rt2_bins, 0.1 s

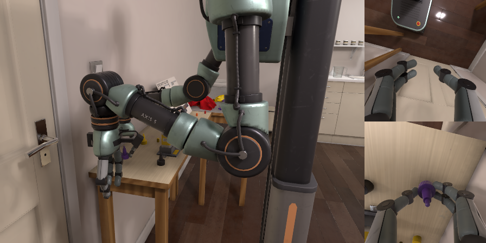R 520 -214 44, 0 0 -100, 97 24 0, 26, tips 0 -21 145, 12 23 146, -12 22 146. L 328 254 182, 0 0 -100, -22 98 0, 34, tips 0 26 145, 12 -25 146, -12 -25 146. Base. Camera 29 759 513, 23 -93 -28, -97 -24 2

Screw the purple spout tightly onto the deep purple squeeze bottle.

0 125 110 134 128 128 139 231 128 129 128 128 127 128 128 128 128 128 128 128 128 128 128 186 128 128 128 128 128 128 128 128 128 128 128 128
